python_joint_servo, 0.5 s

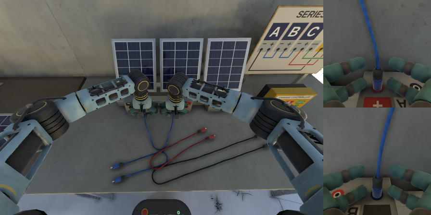R joints 70 20 -84 78 67 -82 -33, 533 -59 914, 10 1 -99, -2 100 1, 31, tips 19 -23 109, 19 24 109, -19 23 109, -19 -24 109. L joints 70 23 -81 78 70 -86 -34, 528 89 917, 2 1 -100, -4 100 0, 31, tips 18 24 109, 19 -23 109, -19 -24 109, -19 23 109. Torso joints 765. Base. Head 0 51. Camera 132 0 1459, 63 0 -78, 0 -100 0
right.servo_j([1.230, 0.347, -1.464, 1.366, 1.172, -1.430, -0.567])
right.gripper.move(0.031)
right.move_thumb(0.019, -0.023, 0.109)
right.move_index(0.019, 0.024, 0.109)
right.move_middle(-0.019, 0.023, 0.109)
right.move_ring(-0.019, -0.024, 0.109)
left.servo_j([1.215, 0.398, -1.415, 1.355, 1.222, -1.502, -0.591])
left.gripper.move(0.031)
left.move_thumb(0.018, 0.024, 0.109)
left.move_index(0.019, -0.023, 0.109)
left.move_middle(-0.019, -0.024, 0.109)
left.move_ring(-0.019, 0.023, 0.109)
torso.move(0.765)
base.move(0.000, 0.000, 0.000)
head.move(0.001, 0.885)

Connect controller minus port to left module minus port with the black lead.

right.servo_j([1.281, 0.499, -1.391, 1.742, 1.228, -1.594, -0.337])
right.move_thumb(0.019, -0.024, 0.109)
left.servo_j([1.279, 0.538, -1.368, 1.717, 1.257, -1.600, -0.516])
left.gripper.move(0.030)
left.move_middle(-0.019, -0.023, 0.109)
